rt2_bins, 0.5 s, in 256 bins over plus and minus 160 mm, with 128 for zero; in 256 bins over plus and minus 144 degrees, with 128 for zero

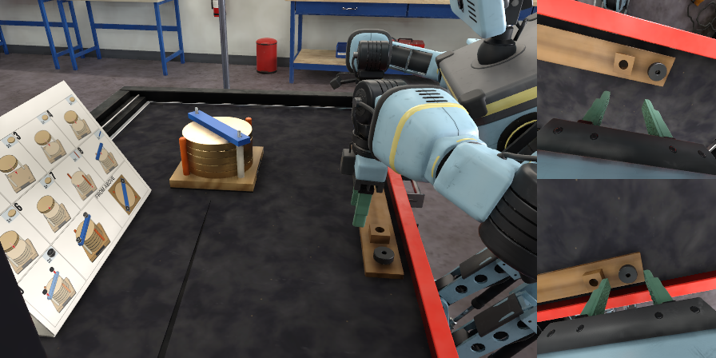R 359 -121 61, 0 -1 -100, 9 -100 1, 59. L 373 284 88, 7 0 -100, -7 100 0, 57. Base. Camera 409 950 528, 17 -85 -50, -98 -19 -1

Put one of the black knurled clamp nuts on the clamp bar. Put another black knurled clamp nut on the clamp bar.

0 128 128 128 128 128 128 119 90 155 111 128 131 133 124 128 128 128
